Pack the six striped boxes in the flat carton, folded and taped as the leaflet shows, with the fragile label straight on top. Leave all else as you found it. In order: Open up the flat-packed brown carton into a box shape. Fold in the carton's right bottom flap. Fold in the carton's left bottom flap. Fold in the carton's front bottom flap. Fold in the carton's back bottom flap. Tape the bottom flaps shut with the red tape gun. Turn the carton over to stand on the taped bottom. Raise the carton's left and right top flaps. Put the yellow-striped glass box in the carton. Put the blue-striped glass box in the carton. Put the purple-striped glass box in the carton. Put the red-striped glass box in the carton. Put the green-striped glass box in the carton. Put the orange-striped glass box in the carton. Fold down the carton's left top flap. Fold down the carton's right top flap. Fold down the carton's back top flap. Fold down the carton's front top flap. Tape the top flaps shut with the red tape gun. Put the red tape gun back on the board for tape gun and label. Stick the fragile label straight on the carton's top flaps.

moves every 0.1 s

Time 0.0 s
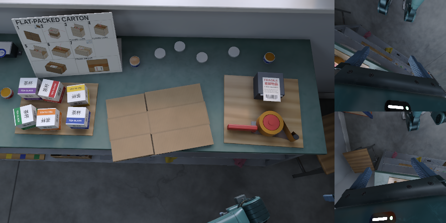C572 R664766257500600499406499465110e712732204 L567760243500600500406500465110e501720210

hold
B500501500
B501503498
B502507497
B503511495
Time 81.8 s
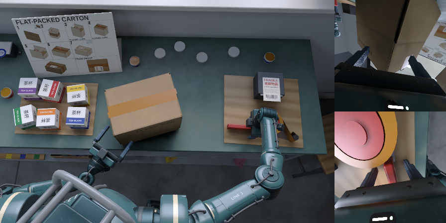C572 R600809327498600500493500400077e582718264 L457776318557500582418500557110e355762252

R500500500500500500538
hold
R500500500
hold
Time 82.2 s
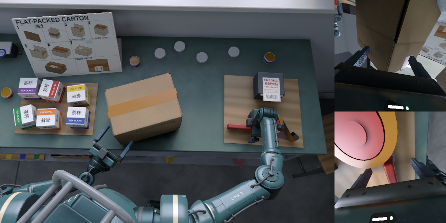C572 R600809327498600500493500400110e582718264 L457776318557500582418500557110e355762252

hold
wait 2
R500499500
R500496500
R500492500
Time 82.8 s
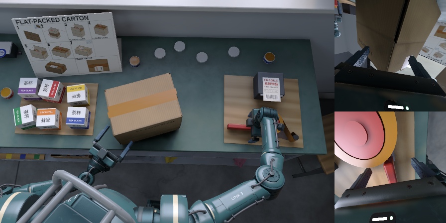C572 R600808327498600500493500400110e582718263 L457776318557500582418500557110e355762252

R499483500
R498472500500500501500
R493467499501501504500
R486468500502501508500
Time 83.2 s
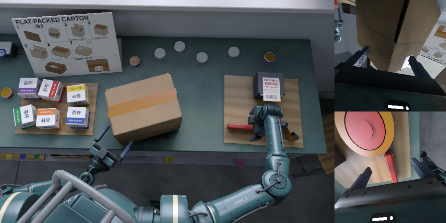C572 R597796327494600501492500400110e585713259 L457776318557500582418500557110e355762252

R479473500503502512500
R473480500504503515500
R469485500505503517500
R468486500505503518500
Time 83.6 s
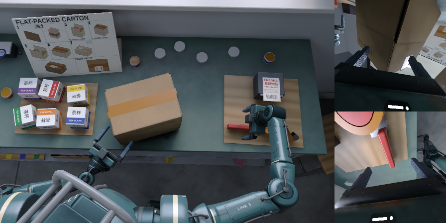C572 R586788327473596508488504401110e587710253 L457776318557500582418500557110e355762252

R469485501505503518500
R469485501505503518500
R469485501505503518500
R469485500504503518500
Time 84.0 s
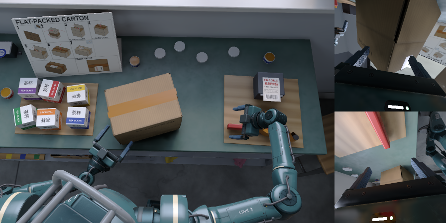C572 R572782327449585516481507402110e588710249 L457776318557500582418500557110e355762252

R470484500504503518500
R469484500505503518500
R469484500505503518500
R470484500505503517500
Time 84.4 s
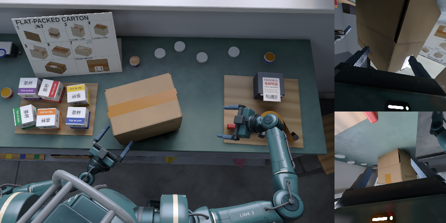C572 R559775327430567524474507404110e589709245 L457776318557500582418500557110e355762252

R470483500505503517500
R471483501505503518500
R476486500504503515500
R483490500502502511500
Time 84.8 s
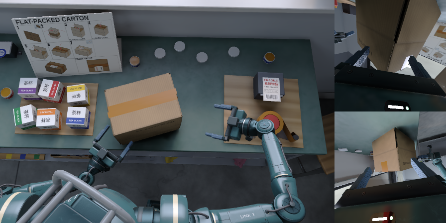C572 R547768327418548531468507405110e590709242 L457776318557500582418500557110e355762252

R488493500502501508500
R489494500502500507500
R488493500502501507500
R487493500502501507500
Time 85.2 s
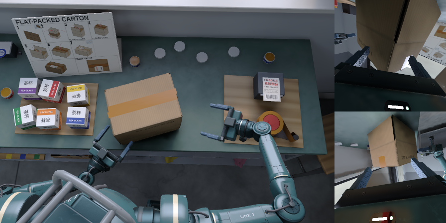C572 R542765327414538533466506406110e590709242 L457776318557500582418500557110e355762252

R487492500502501507500
R487493500502501508500
R487492500502501508500
R486491500502502509500
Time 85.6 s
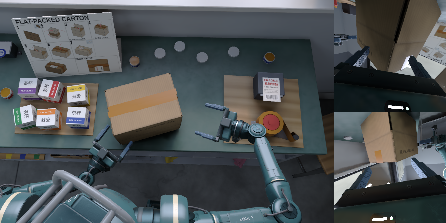C572 R537762327411527536464504407110e589715239 L457776318557500582418500557110e355762252

R480487500504503512500
R475487500504503516500
R475492501504503515500e487540490
R476503503504502512500e482544493
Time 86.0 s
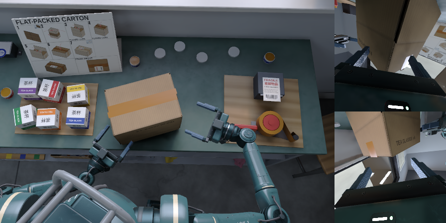C572 R528758327409508540460501409110e586728235 L457776318557500582418500557110e355762252

R477520505502501508500e476549498
R479533508501501504500e469552503
R480541510e464550505
R482541509e465542507
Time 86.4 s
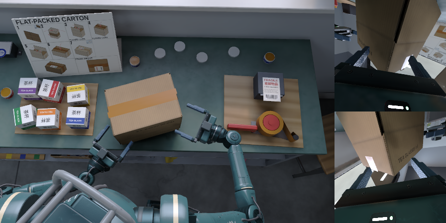C572 R517772331409500542458500409110e573750235 L457776318557500582418500557110e355762252

R486532507
R491520504
R496509502
hold
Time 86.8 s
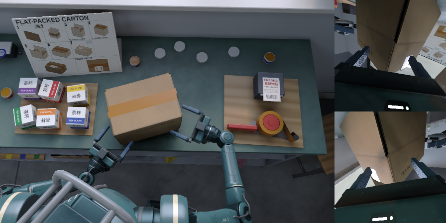C572 R514779332409500541459501409110e566757237 L457776318557500582418500557110e355762252

hold
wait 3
R501500499
hold
hold
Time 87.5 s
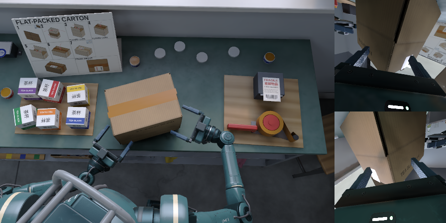C572 R514779332409500542458500409110e566757237 L457776318557500582418500557110e355762252

hold
R499499501 L501500502
R497499502 L502500503
R495499504 L503500506
R493499506 L503500508
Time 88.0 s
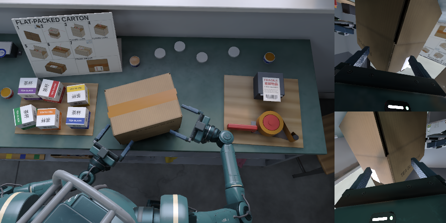C572 R513779332409500541459501409110e566757238 L458777319557500582418500557110e356763253

R491499507 L504500509
R490499508500499501500 L505501510500499500500
R491499507 L505501510
R493500506 L504500509
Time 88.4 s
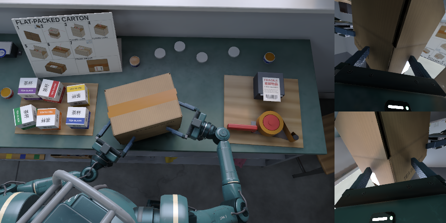C572 R509779336409499541459500409110e563759241 L460777323556500583417500556110e359764255

R494500504 L503500506
R493498502499499500500 L504499503
R493493500497498499500 L504494502498501499500
R494487498495498499500 L504488502495502499500
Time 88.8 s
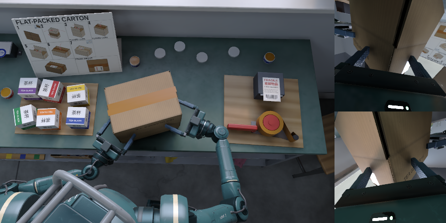C572 R508778338409501542458499409110e564758242 L460776325554501584416501554110e359764256

R494480499492498498500 L503480503491503498500
R493475500488498497500 L502475505487503496500e491486520
R492474502484499497500 L501475508484504495500
R491476503482499497500 L500477509482505495500
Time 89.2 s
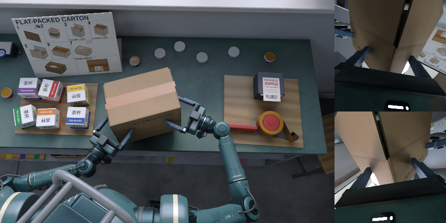C572 R508769339411513543455485412110e572750243 L459767328555513582417515553110e356759262

R491478503482499496500 L500479510482505495500
R491480504482499496500e517470518 L500480510482505495500
R490483505482500497500e512474520 L500484512482505496500
R490486507482500498500e506480522 L499487514482506496500
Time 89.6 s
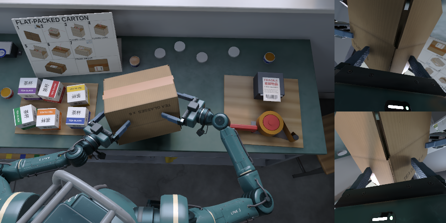C572 R506761342414530540451466420110e579738249 L457760333559530575420534550110e352749273

R490489508482500498500 L499489515482506495500
R489491509481501498500 L499491515482506495500
R489494510481501499500 L499494516482505495500
R489496511481501499500 L498496517482505496500e495466519
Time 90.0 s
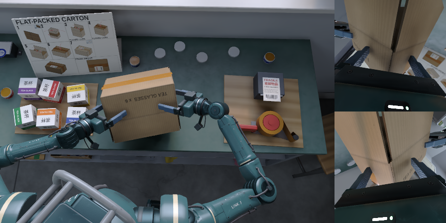C572 R504758347417544534445449434110e579732259 L454756339565545562425551542110e348736282

R489499512481501499500 L498499518482505496500e497465519
R489502512481501500500 L498502519482505496500
R489503513481502500500 L498504519481505496500
R489504513482502500500 L498504520482504497500
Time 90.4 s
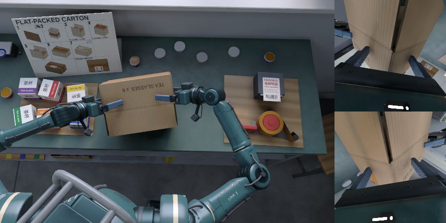C572 R503758352420555525441437449110e574730270 L452757347570555547429563532110e347723288

R489507514481502501500 L498506520482504497500
R490511514481502501500 L499509520482504497500
R490514515481502501500 L500513521482504497500
R490516515482502501500 L500515520482504497500
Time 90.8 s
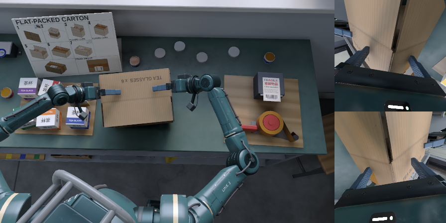C572 R500763359423563512437427474110e566730281 L450761357573563525432572514110e353720294

R490518515482502501500 L500517519482504497500
R491519514483502501500 L501517517484503497500
R492518510487501502500 L503517512488503497500
R492516506491501502500 L503515507492502497500
